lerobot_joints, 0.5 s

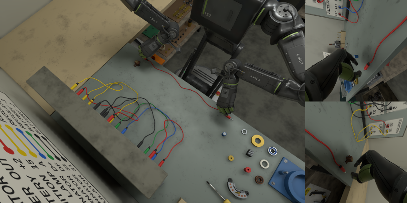R joints 104 30 -136 139 44 -103 102, 349 -253 64, -2 -64 -77, 100 -1 -1, 9, tips 15 30 124, 15 64 125, 7 43 74, -10 40 66, -21 39 60. L joints 82 54 -116 142 23 -108 75, 348 292 56, 1 63 -78, -100 5 3, 10, tips 15 -29 125, 15 -65 125, 6 -43 74, -10 -40 66, -22 -39 60. Torso joints 456. Base. Camera 781 223 922, -26 -27 -93, -64 77 -5
{"right_j1.pos": 103.6, "right_j2.pos": 30.4, "right_j3.pos": -136.4, "right_j4.pos": 139.3, "right_j5.pos": 44.3, "right_j6.pos": -103.2, "right_j7.pos": 102.5, "right_grip.pos": 10, "right_thumb_x.pos": 15.2, "right_thumb_y.pos": 29.7, "right_thumb_z.pos": 124.2, "right_index_x.pos": 15.2, "right_index_y.pos": 64.1, "right_index_z.pos": 125.4, "right_middle_x.pos": 6.6, "right_middle_y.pos": 43.5, "right_middle_z.pos": 74.3, "right_ring_x.pos": -10.2, "right_ring_y.pos": 40.0, "right_ring_z.pos": 66.3, "right_little_x.pos": -21.2, "right_little_y.pos": 38.6, "right_little_z.pos": 59.8, "left_j1.pos": 82.2, "left_j2.pos": 54.1, "left_j3.pos": -116.1, "left_j4.pos": 141.7, "left_j5.pos": 22.8, "left_j6.pos": -108.4, "left_j7.pos": 75.0, "left_grip.pos": 10, "left_thumb_x.pos": 14.7, "left_thumb_y.pos": -29.4, "left_thumb_z.pos": 124.5, "left_index_x.pos": 15.3, "left_index_y.pos": -64.8, "left_index_z.pos": 125.0, "left_middle_x.pos": 6.4, "left_middle_y.pos": -43.2, "left_middle_z.pos": 73.9, "left_ring_x.pos": -9.9, "left_ring_y.pos": -40.0, "left_ring_z.pos": 65.8, "left_little_x.pos": -21.5, "left_little_y.pos": -39.0, "left_little_z.pos": 59.8, "t1.pos": 456.0, "forward.pos": 0.0, "left.pos": 0.0, "turn_left.pos": 0.0}

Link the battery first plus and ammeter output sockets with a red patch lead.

{"right_j1.pos": 98.9, "right_j2.pos": 28.4, "right_j3.pos": -138.4, "right_j4.pos": 137.0, "right_j5.pos": 39.9, "right_j6.pos": -104.7, "right_j7.pos": 105.7, "right_grip.pos": 10, "right_thumb_x.pos": 15.2, "right_thumb_y.pos": 29.8, "right_thumb_z.pos": 124.2, "right_index_x.pos": 15.2, "right_index_y.pos": 64.0, "right_index_z.pos": 125.3, "right_middle_x.pos": 6.6, "right_middle_y.pos": 43.3, "right_middle_z.pos": 73.9, "right_ring_x.pos": -10.3, "right_ring_y.pos": 40.2, "right_ring_z.pos": 65.5, "right_little_x.pos": -20.9, "right_little_y.pos": 38.6, "right_little_z.pos": 59.7, "left_j1.pos": 78.6, "left_j2.pos": 51.9, "left_j3.pos": -117.5, "left_j4.pos": 139.3, "left_j5.pos": 18.4, "left_j6.pos": -110.1, "left_j7.pos": 78.8, "left_grip.pos": 10, "left_thumb_x.pos": 14.7, "left_thumb_y.pos": -29.1, "left_thumb_z.pos": 124.4, "left_index_x.pos": 14.9, "left_index_y.pos": -64.0, "left_index_z.pos": 125.0, "left_middle_x.pos": 6.3, "left_middle_y.pos": -43.1, "left_middle_z.pos": 73.9, "left_ring_x.pos": -9.9, "left_ring_y.pos": -40.3, "left_ring_z.pos": 65.5, "left_little_x.pos": -21.3, "left_little_y.pos": -39.0, "left_little_z.pos": 59.9, "t1.pos": 456.0, "forward.pos": 0.1, "left.pos": -0.1, "turn_left.pos": 0.0}
